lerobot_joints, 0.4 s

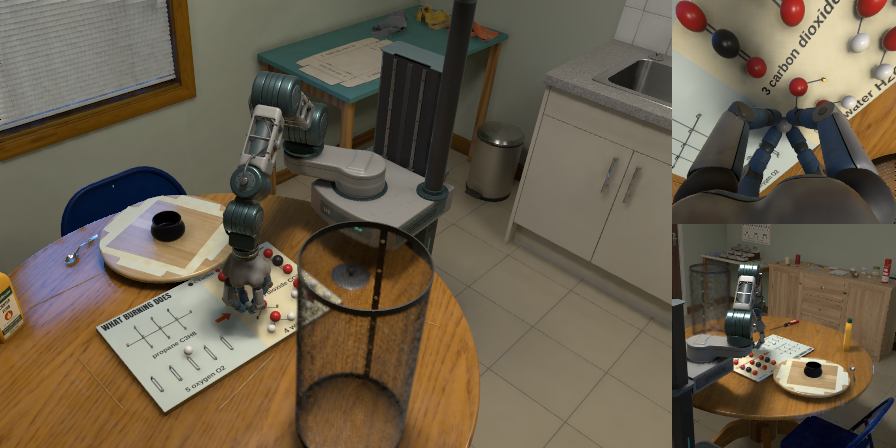R joints 64 -90 43 97 0 40 -52, 506 36 68, 0 0 -100, 20 98 0, 16, tips 0 -17 156, 17 0 157, 0 17 156, -17 0 157. Torso joints 595. Base. Camera 1195 873 1135, -61 -51 -60, -67 74 5
{"j1.pos": 63.5, "j2.pos": -89.8, "j3.pos": 42.6, "j4.pos": 97.2, "j5.pos": 0.0, "j6.pos": 40.4, "j7.pos": -51.9, "grip.pos": 10, "thumb_x.pos": 0.0, "thumb_y.pos": -17.3, "thumb_z.pos": 156.0, "index_x.pos": 17.3, "index_y.pos": 0.0, "index_z.pos": 156.5, "middle_x.pos": 0.0, "middle_y.pos": 17.3, "middle_z.pos": 156.4, "ring_x.pos": -17.3, "ring_y.pos": 0.0, "ring_z.pos": 156.6, "t1.pos": 594.8, "forward.pos": 0.0, "left.pos": 0.0, "turn_left.pos": 0.0}

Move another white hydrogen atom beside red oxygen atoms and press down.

{"j1.pos": 65.1, "j2.pos": -94.0, "j3.pos": 42.3, "j4.pos": 97.6, "j5.pos": -0.2, "j6.pos": 40.3, "j7.pos": -50.8, "grip.pos": 1, "thumb_x.pos": 0.0, "thumb_y.pos": -8.3, "thumb_z.pos": 152.0, "index_x.pos": 1.5, "index_y.pos": 0.0, "index_z.pos": 148.1, "middle_x.pos": 0.0, "middle_y.pos": 1.7, "middle_z.pos": 148.0, "ring_x.pos": -2.0, "ring_y.pos": 0.0, "ring_z.pos": 148.2, "t1.pos": 593.0, "forward.pos": 0.0, "left.pos": 0.0, "turn_left.pos": 0.0}
